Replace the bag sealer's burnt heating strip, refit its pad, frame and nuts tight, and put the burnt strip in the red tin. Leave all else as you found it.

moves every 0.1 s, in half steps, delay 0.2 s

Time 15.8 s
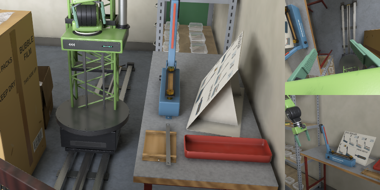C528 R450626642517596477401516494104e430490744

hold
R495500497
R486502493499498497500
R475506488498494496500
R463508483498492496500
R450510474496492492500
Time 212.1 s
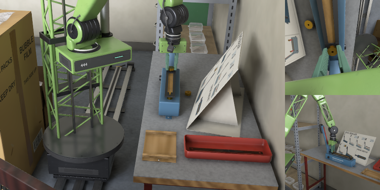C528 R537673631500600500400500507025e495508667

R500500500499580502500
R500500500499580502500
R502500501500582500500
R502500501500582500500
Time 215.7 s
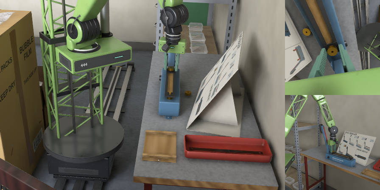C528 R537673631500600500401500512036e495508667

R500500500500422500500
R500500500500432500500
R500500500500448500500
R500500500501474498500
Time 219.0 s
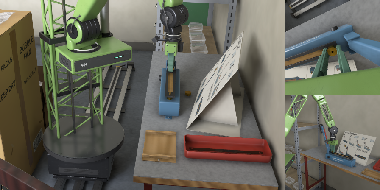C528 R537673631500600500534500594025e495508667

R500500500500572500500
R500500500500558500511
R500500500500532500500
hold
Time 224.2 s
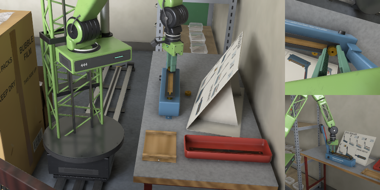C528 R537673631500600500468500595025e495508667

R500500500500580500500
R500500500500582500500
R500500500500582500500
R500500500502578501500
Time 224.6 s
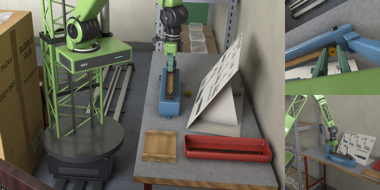C528 R537673631501600500529500596025e495508667

R500500500502568501500
R500500500500552500511
R500498500500528500500
hold
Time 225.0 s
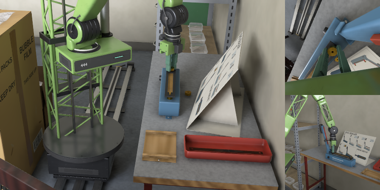C528 R537673631500600500574500567025e495508667

hold
hold
hold
R500502500500466500500
R500502500500432500500
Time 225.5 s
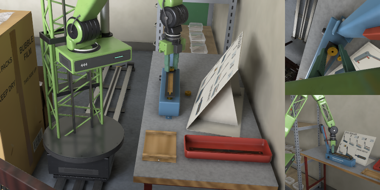C528 R537673631500600500579500561036e495508667

R500500500500418500500
R500498500500418500500
R500500500500418500500
R500500500500418500500
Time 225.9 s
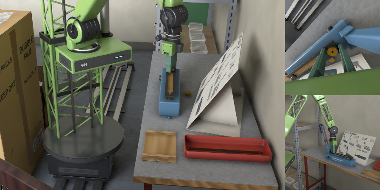C528 R537673631500600500541500591036e495508667

R500500500500420500500
R500500500500420500500
R500500500500418500500
R500500500500418500500
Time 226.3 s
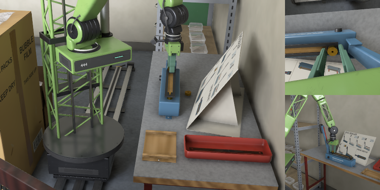C528 R537673631500600500474500596036e495508667

R500500500500420500500
R500500500500420500500
R500500500500420500500
R500500500500420500500
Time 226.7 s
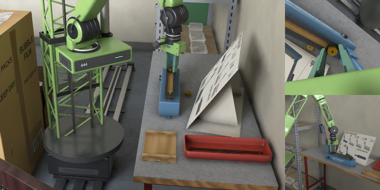C528 R537673631500600500428500569036e496508667

R500500500500418500500
R500500500500418500500
R500500500500420500500
R500500500500420500500
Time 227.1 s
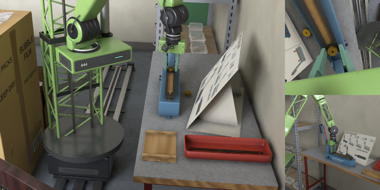C528 R537673631500600500401500514036e496508667

R500500500501420498500
R500500500501428498500
R500500500500444500500
R500500500500468500500
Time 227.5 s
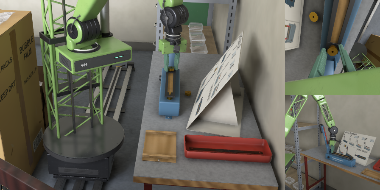C528 R537673631500600500410500456036e496508667

hold
R500500500
R500500500500500500479
R500500500
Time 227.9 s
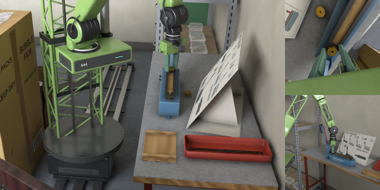C528 R537673631500600500421500439036e495508667

hold
hold
hold
hold
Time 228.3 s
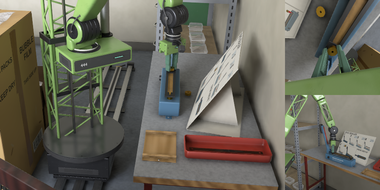C528 R537673631500600500421500438025e496508667

R500500500500508500500
R500500500500538500500
R500500500500566500500
R500500500499578502500
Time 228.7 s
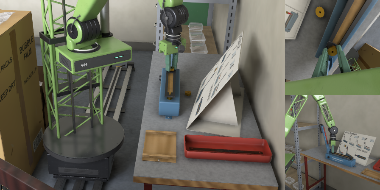C528 R537673631500600500418500443025e496508667

R500500500499580502500
R500500500500580500500
R500500500500580500500
R500500500500582500500
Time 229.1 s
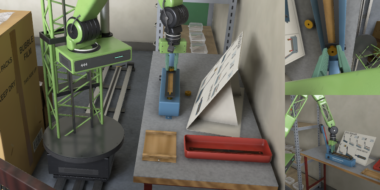C528 R537673631500600500400500498025e496508667

R500500500500574500500
R500500500500562500500
R500500500500542500500
hold
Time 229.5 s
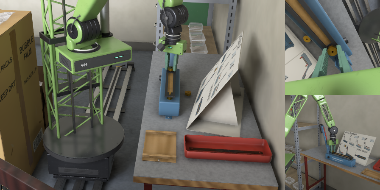C528 R537673631500600500416500554026e495508667

hold
R500500500500508500500
R500500500500534500500
R500500500500562500500
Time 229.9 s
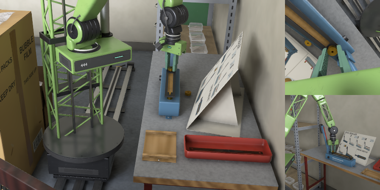C528 R537673631500600500420500560026e495508667

R500500500500574500500
R500500500500574500500
R500500500502564501500
R500500500502548501500
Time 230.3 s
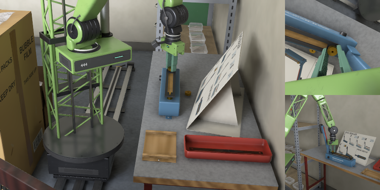C528 R537673631500600500453500588026e495508667

R500500500500528500500
hold
R500500500500504500500
hold
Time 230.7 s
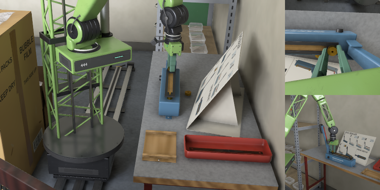C528 R537673631500600500480500598026e496508667

R500500500500504500512
hold
hold
hold
hold
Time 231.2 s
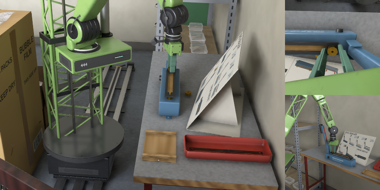C528 R537673631500600500481500598038e496508667

hold
R500492500
R500482500
R500468500
R505460496500498500500
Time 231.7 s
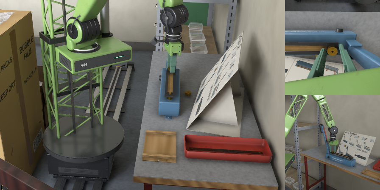C528 R537672631500600500482500598038e494507668

R516450484500492500500
R531448468500486500500
R548464450500478500500
R560490439500470500500
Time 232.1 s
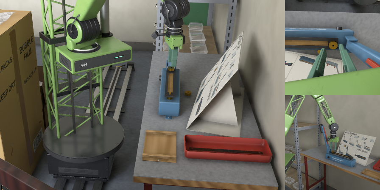C528 R538664630500600500479500598038e490504672

R559528438500472500500
R548556450500478500500
R532578466500484500500
R519584479498490499500
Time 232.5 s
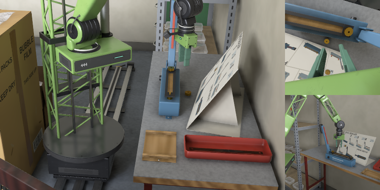C528 R551663617500600500459500591038e499511663

R508572491
R504558498
R500540500
R501526498
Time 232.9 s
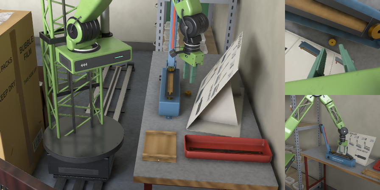C528 R555678613500600500453500588038e507519656

R500512500
R500504500
hold
hold
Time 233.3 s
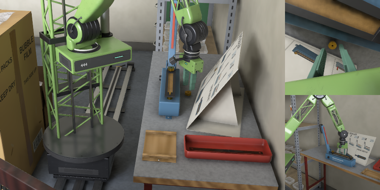C528 R555685613500600500453500588038e510523653

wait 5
R500510500
R500520500
R500530500
R500532500
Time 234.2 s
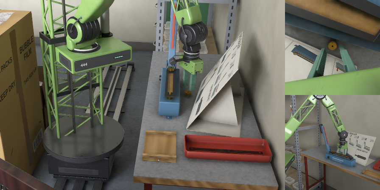C528 R555686613500600500453500588038e511523653

R500530500
R500522500
R499510502
R500504500
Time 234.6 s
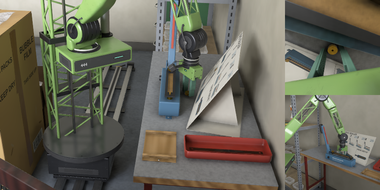C528 R555692613500600500453500588038e514527650

hold
R500500500500500500477
R500500500
hold
hold
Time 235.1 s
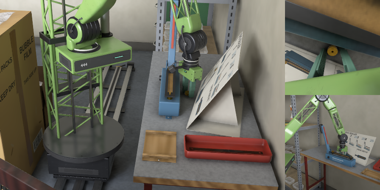C528 R555693613500600500453500588038e515528649

hold
hold
hold
hold
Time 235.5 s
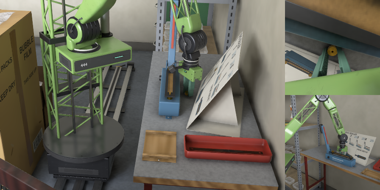C528 R555693613500600500453500588025e515528649

R500490500
R498476499
R498456499500498500500
R496440495500494500500
R490426486500484500500
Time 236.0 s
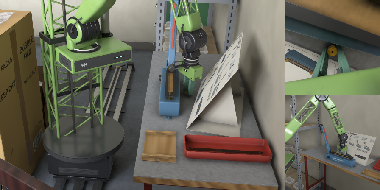C528 R555690612500600500453500588025e512525651

R485420476500474500500
R482434469502466501500
R481452468502464501500
R482468466500464500500
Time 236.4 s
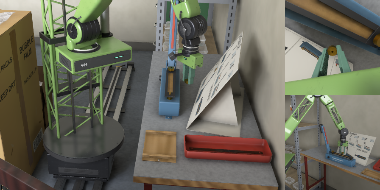C528 R553674609500600500441500580025e502517656

R479476467498462499500
R479486467500462500500
R479490467500464500500
R481492468500464500500
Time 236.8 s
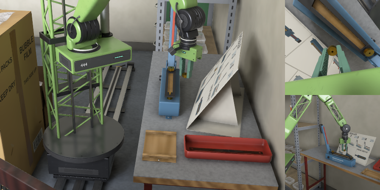C528 R549667602500600500423500563025e498515655

R481496468500464500500
R479500467500464500500
R479500467500462500500
R479500467499462502500
